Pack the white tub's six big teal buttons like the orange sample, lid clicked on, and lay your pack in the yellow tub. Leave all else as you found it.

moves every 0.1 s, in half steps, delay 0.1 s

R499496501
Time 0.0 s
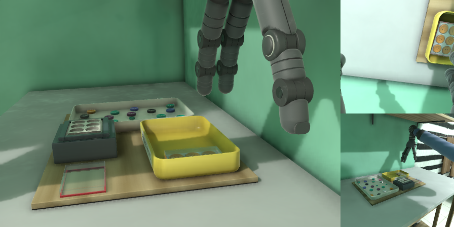C515 R523520349499600500475500597152t500408677i515590678m485590678e402497335

B497501504
B490502516
R494496503 B482504531
R492494503 B473505545
B466506557
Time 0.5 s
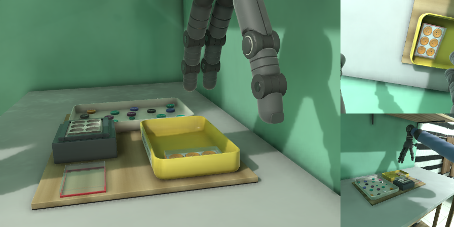C515 R516520366499600500466499594152t500408677i515590678m485590678e396497342

B461507565
B458508569
B458508569
B461507566
B465506559
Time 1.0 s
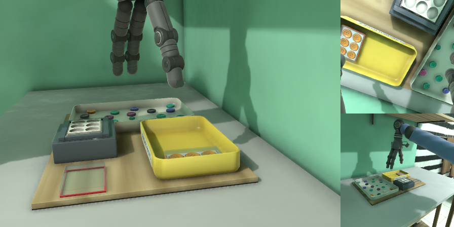C515 R486520411499600500444500583152t500408677i515590678m485590678e377497357

B471506549
B479505535
B488502520
hold
hold
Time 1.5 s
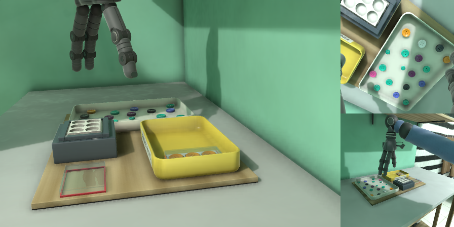C515 R470520428500600500435500576152t500408677i515590678m485590678e368497362

hold
hold
hold
hold
hold
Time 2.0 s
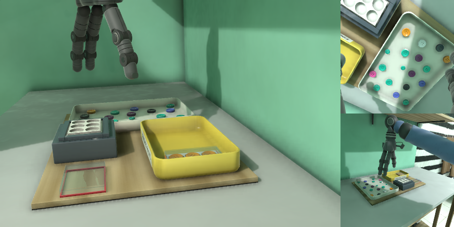C515 R469520428499600500435500576152t500408677i515590678m485590678e367497362

R500498500
hold
hold
hold
hold
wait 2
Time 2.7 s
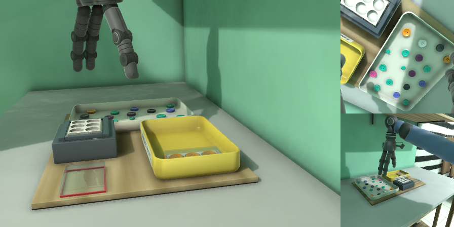C515 R470520428499600500435500576152t500408677i515590678m485590678e367497362

R504506504t500507500i500493500m500493500
R511514508500502500500t500512500i500488500m500488500
R514518508499504499500t500511500i500489500m500489500
R514516508499504499500t500509499i500490499m500490499
R514514511501504499500t500507500i500489500m500489500
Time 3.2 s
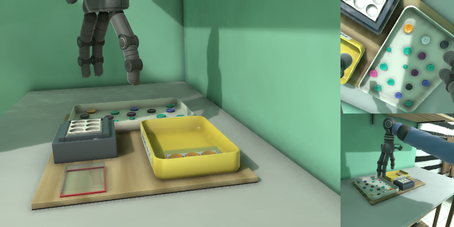C515 R474525430499600499437500577131t500422677i515575678m485575678e371496361

R513514513501504499500t500506500i500489500m500489500
R514514511499504499500t500506500i500488500m500488500
R517512511500504497500t500507500i500489500m500489500
R517512511501504499500t500507500i500489500m500489500
R514512511500504500500t500508500i500488500m500488500
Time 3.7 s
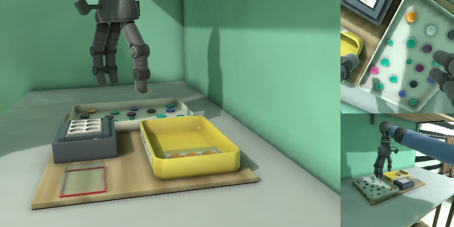C515 R478529433500600499440501580106t500431677i515560678m485560678e376495361

R516512513500504500500t500508500i500488500m500488500
R517510511501504499500t500509500i500488498m500488498
R517510511500506497500t500509500i500488492m500488492
R518508513t500510499i500488486m500488486
R518508513500504500500t500509499i500488484m500488484
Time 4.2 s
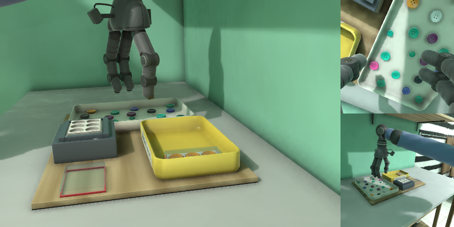C515 R484533436501600498443502582074t500444677i515540671m485540671e382493361

R518506513501504499500t500510497i500490489m500490489
R518506513500504497500t500512490i500490495m500490495
R518506513499504499500t500512486i500490499m500490499
R518506513500504500500t500512485i500488499m500488499
R518508513501504499500t500510491i500495500m500495500
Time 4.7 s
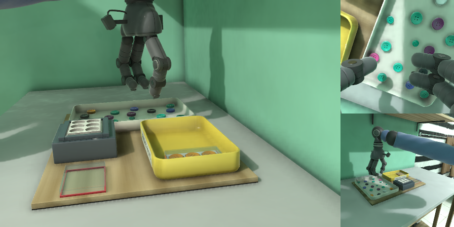C515 R489536440501600498446502584040t500462663i515525660m485525660e388490362

R518510513500504497500t500508496i500495500m500495500
R514512511500504497500t500507499
R514514511501504499500t500506500
R513516510t500506500
R510518507500502500500t500506500
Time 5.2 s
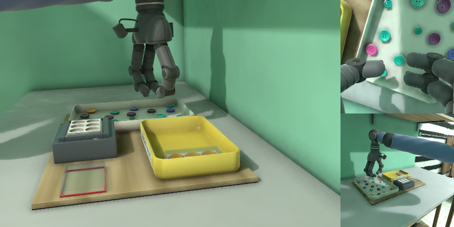C515 R494540443501600498449503586024t500473659i515520660m485520660e393488363

R504518504t500505500
R500510500t500501499i500499499m500499499
Rt500502499i500497499m500497499
R497498500t500502500i500500499m500500499
Ri500501500m500501500
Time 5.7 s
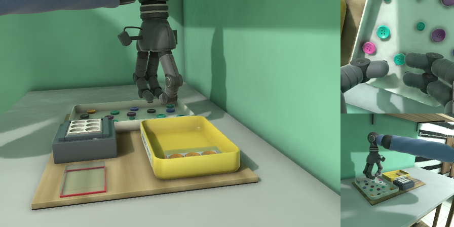C515 R495543443501600498450503586017t500478658i515518660m485518660e394487363

hold
hold
R496494501
hold
R496494501
hold
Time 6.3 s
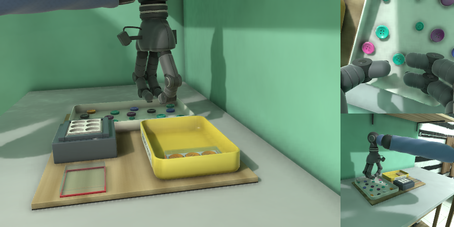C515 R495543444501600498450503586018t500479659i515520660m485520660e394487363

R497496500
hold
R497506500
R501532501
R504546501
R503534500
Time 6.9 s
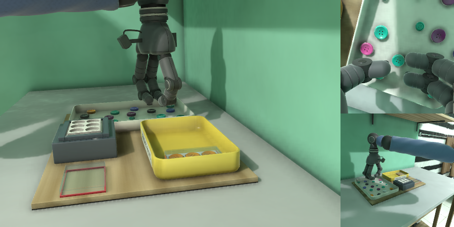C515 R496548444501600497450503586018t500479659i515520660m485520660e395487362

R499514501
R496502501
hold
hold
hold
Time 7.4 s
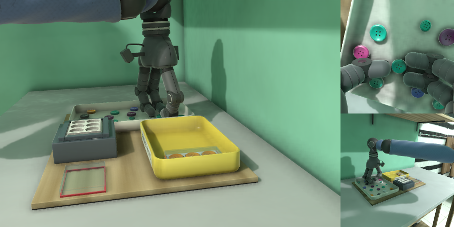C515 R496552444501600498450503586018t500479659i515520660m485520660e395487362

Rt500505500i500496500m500496500
hold
Ri500496500m500496500
Rt500499500i500500501m500500501
Rt500500499i500499500m500499500
